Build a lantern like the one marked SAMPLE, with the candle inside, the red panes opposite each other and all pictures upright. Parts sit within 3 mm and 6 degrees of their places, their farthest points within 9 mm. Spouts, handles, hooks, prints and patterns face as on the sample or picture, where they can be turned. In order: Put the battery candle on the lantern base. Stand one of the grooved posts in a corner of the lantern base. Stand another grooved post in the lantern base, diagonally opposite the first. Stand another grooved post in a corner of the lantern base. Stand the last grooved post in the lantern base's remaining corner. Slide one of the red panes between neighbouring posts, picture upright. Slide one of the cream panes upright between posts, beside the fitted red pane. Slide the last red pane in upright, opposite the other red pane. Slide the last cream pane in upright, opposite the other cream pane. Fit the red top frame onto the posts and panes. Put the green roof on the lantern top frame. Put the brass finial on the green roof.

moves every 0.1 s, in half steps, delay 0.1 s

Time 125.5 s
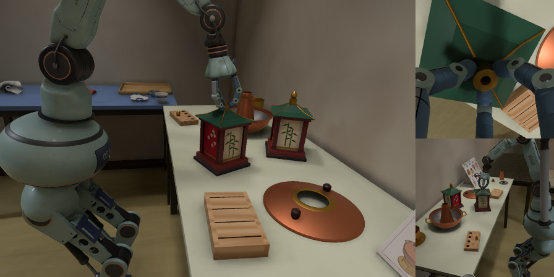C522 R515549455520598498546489412022t500481646i516509646m483509647e431437458

hold
R500500500t500506497i494496497m508495496
Rt500501500i499499500m501499500
Rt500498500i501501500m499501500
Rt500496500i503502500m497502500
Rt500494500i505503500m495503500
Ri505503500m495503500
Rm497502500
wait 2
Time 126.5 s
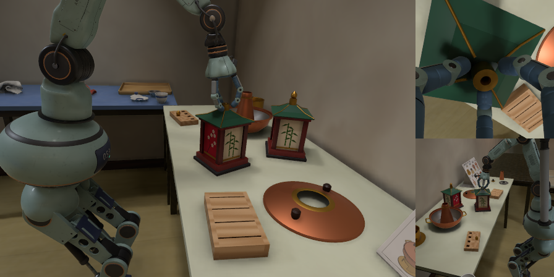C522 R515549455520598498546489412035t500474647i522513646m477513647e431437458

hold
R499476503t500502500i498499500m503499499
R495456510t500505498i494496498m507496497
R480466539501500502500t500502499i497499499m503498499
R467488571500500504500t500499500i501500500m499501500
R461508590502500506500t500498501m497502501
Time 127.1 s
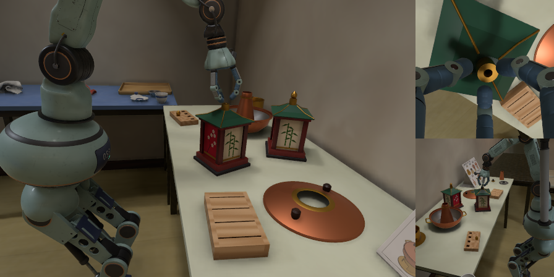C522 R513543458520598499546489412027t500478645i519511645m482510645e426435459

R458522594502500506500i502501501
R458526594502500506500
R458526594502500506500
R457526592502500506500
R457526595500500504500
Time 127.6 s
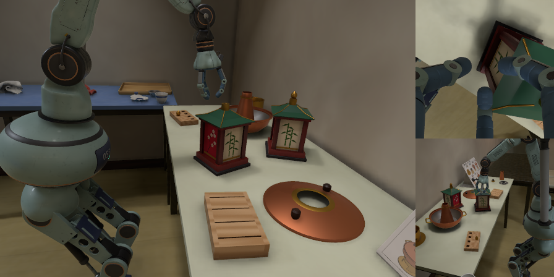C522 R502548484515599498546492412032t500476646i521512646m479512646e424435464

R457528592500500504500
R459526591502500506500
R460526593502500506500
R458526594503500505500
R457526592503500505500
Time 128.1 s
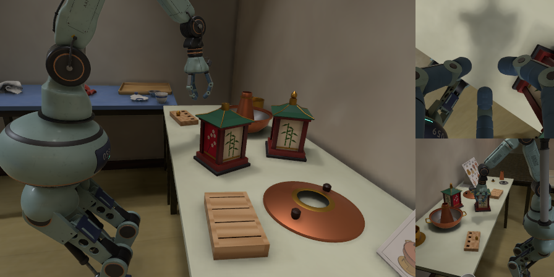C522 R490555509511599498546493412032t500476646i521512646m479512646e428437473

R458526594502500506500
R458526594502500506500
R458526594502500506500
R457526592503500505500
R457526592503500505500
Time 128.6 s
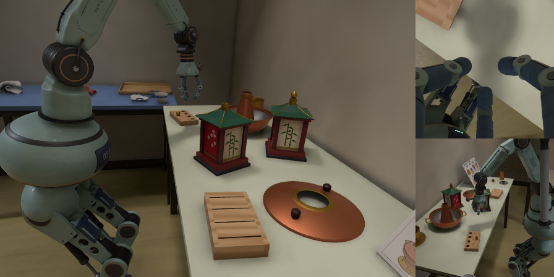C522 R478562535506600498546496411032t500476646i521512646m479512646e432442486

R459526591502500506500
R459528591502500506500
R461538587
R468550576502500503500
R479556549502500503500
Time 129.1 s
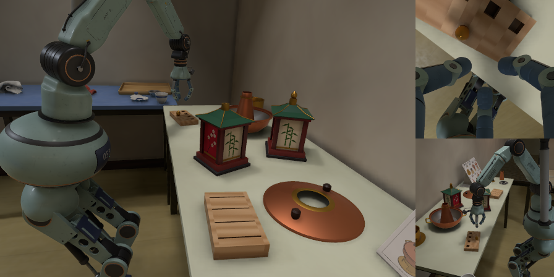C522 R467571561502600499546498411032t500476646i521512646m479512646e434451503

R491554523
R496532505
R500510500
hold
hold
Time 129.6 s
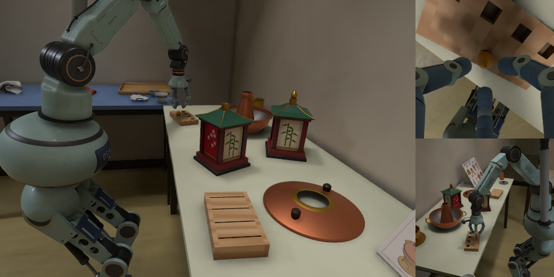C522 R463581567500600499546499411032t500476646i521512646m479512646e436458511

R500520500
R500538500
R500542500
R500536500
R500522500
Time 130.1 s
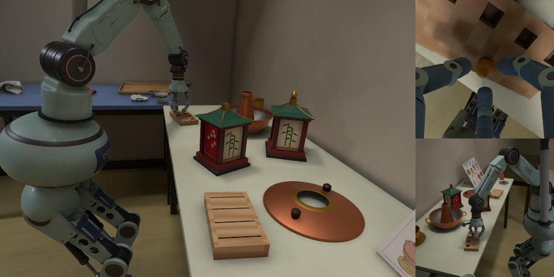C522 R464587567500600499546499411032t500476646i521512646m479512646e437462513

hold
hold
Rt500504500i496498500m503498500
hold
Rt500504500i496498500
Rt500504500i496498500m503498500
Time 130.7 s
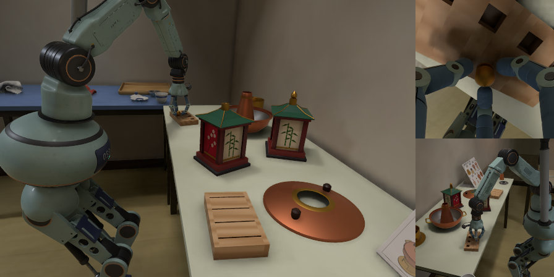C522 R464590567500600500546499411027t500479646i519511647m481511646e438463514

Rt500504500i496498500m503498500
Rt500504500i496497500m503498500
Rt500504500i496497500m503498500
Rt500501500i499499499m501500500
Rt500504497i494496496m506497497
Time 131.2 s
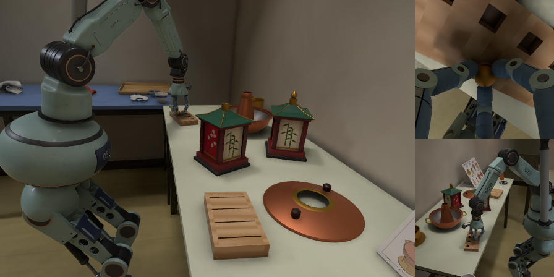C522 R464590567500600500546499411018t500483647i515508647m484509647e438463514

Rt500508495i489494493m511494494
Rt500510495i486492493m513492493
Ri487493493
hold
hold
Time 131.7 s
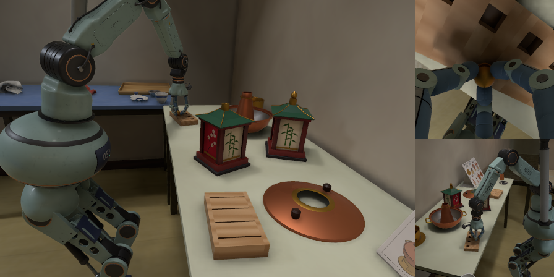C522 R463590567500600500546499411016t500484646i513508646m485508646e438463514

R499474498
R503446493
R513434468507500496500
R524434442513500491500
R534440421516500487500
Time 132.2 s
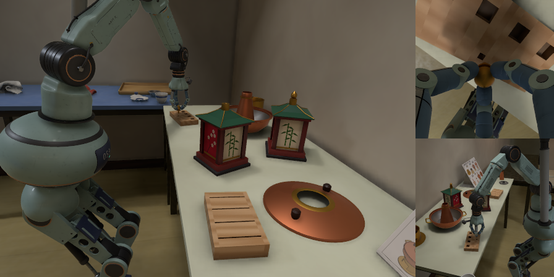C522 R465581565502600502546501411016t500484646i513508646m485508646e436457508

R539454410515500486500
R541462409512500485500
R541462409511500484500
R542460406508500483500
R542460406505502485500
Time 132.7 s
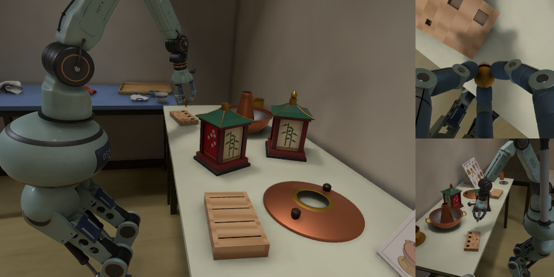C522 R476568541515598516547507412016t500484646i513508646m485508646e431442485

R540462407500502486500
R540460407497502488500
R542460411495502492500
R542460411493500493500i489493494m513494493
R543460408491500497500
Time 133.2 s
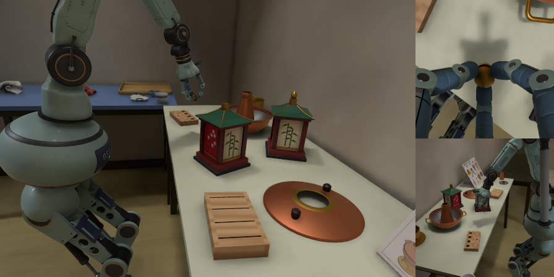C522 R487557516527595517547503412016t500484646i513508646m485508646e422434469

R543460408488502500500
R544460410488502503500
R545460411488502508500
R546460409487502513500
R546460409488502515500
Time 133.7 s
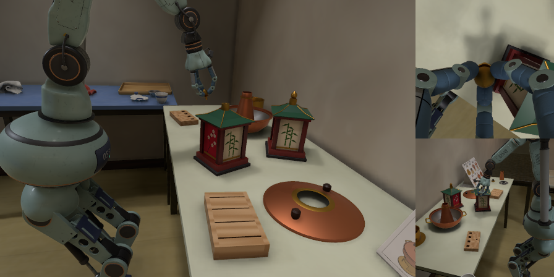C522 R499546491526596509546496411015t500484646i513508646m485508646e417432463

R545462411489500516500
R545462411490500521500
R545462411492500524500
R546468416495500522500
R536496434496500517500
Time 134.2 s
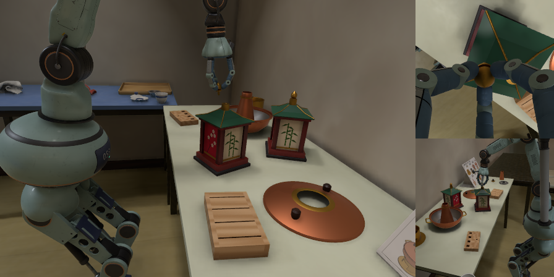C522 R510535465508600501547497412015t500484646i513508646m485508646e426435460

R521524458498500511500
R510522482497500507500
hold
hold
hold
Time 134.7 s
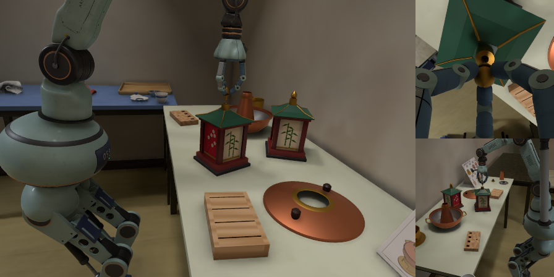C522 R515537455498600499547500412015t500484646i513508646m485508646e436440458

R500510500t500512495i485491492m516491491
R503518501t500520489i476486483m525486482
R503520501t500524485i470483477m530483476
R500516500t500524485m531483476
hold
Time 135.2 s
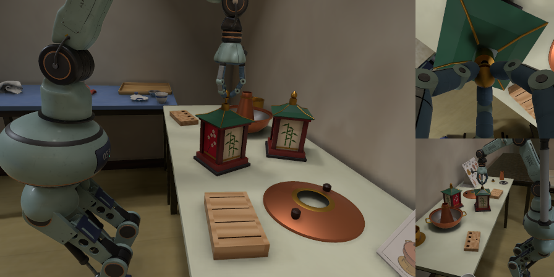C522 R516540455498600499547500412014t500485645i512507646m485508645e438441458

hold
hold
R500508500
R500516500
R500522500
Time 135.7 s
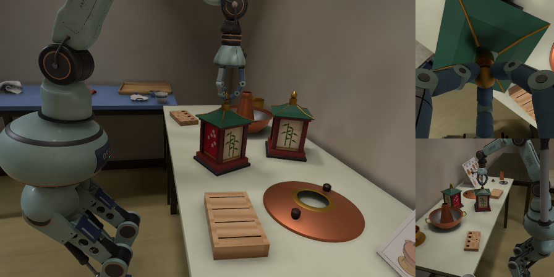C522 R515542455498600499547500412014t500486645i512508646m486508645e438441458

R500522500
R500522500
R500524500
R500524500i471482477m530483478
hold
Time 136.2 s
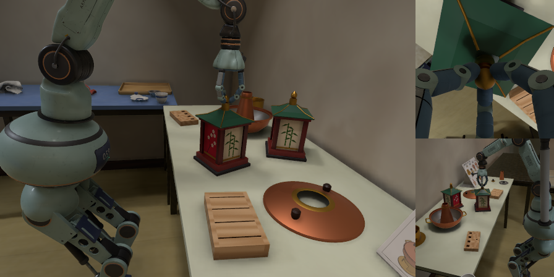C522 R515544455499600499547499412013t500486645i512508645m485509645e439441458

hold
R502518499t500512494i484490490m517490491
R502512499t500501500i499500500m501500500
R500506500t500498500i502501500m499501500
R500502500t500497500i503502500m497502500
R500498500t500496500i503502500
Rm498501500
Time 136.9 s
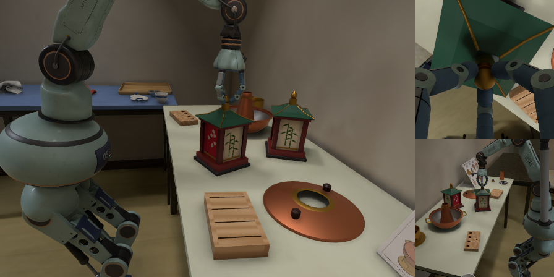C522 R515544455498600499547500412019t500483645i514509645m483510645e439442458

Rt500498500i503502500
Rt500497501i504502501m499501501
R500498500t500497501m498501501
R500480500t500497501i503501501
R497460499
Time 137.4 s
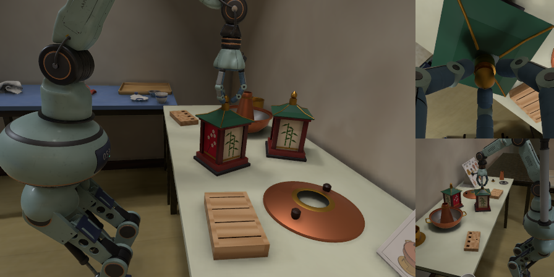C522 R515544455498600499547500412027t500478646i519511646m481511646e439441458

R488440500500500493500
R478428500500500486500t500499500
R464438500500500478500
R455454501501500473500
R458466501501500473500
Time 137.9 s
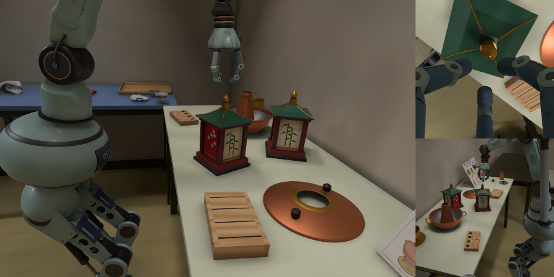C522 R511529455509600499547495412030t500476646i520512646m480512646e424435459

R465474501501500476500
R479486501500500486500
hold
hold
hold
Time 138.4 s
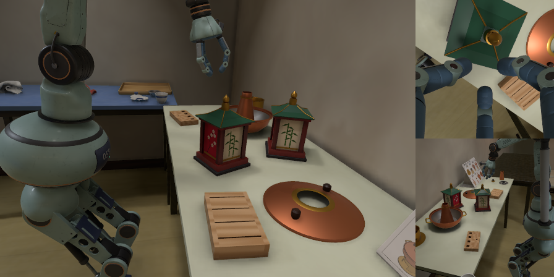C522 R504523455526597499545487412030t500476646i520512646m480512646e407430459

hold
hold
hold
hold
hold
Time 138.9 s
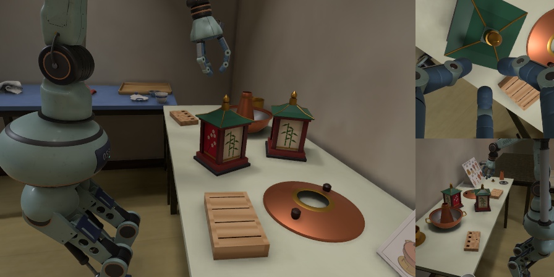C522 R504523455526597499545488412030t500476646i520512646m480512646e407430459

hold
hold
hold
hold
hold
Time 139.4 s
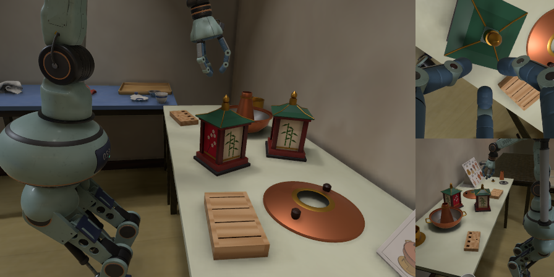C522 R504523455526597499545488412030t500476646i520512646m480512646e407430459

done
